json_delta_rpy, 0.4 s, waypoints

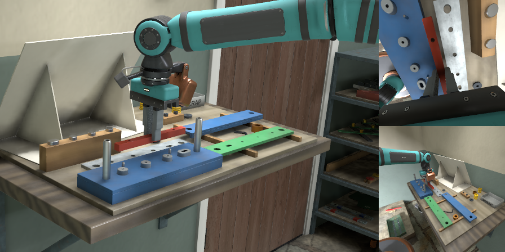R 454 451 82, 0 0 -100, 91 41 0, 16. Base. Camera -734 896 493, 87 -39 -29, -39 -92 7

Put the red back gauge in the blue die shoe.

{"arm": {"position": {"x": -40.1, "y": 40.0, "z": 2.4}, "rotation": {"roll": 0.2, "pitch": 0.3, "yaw": 0.0}, "grip": 0.00}, "base": {"forward": -0.1, "left": -0.1, "turn_left": 0.0}}
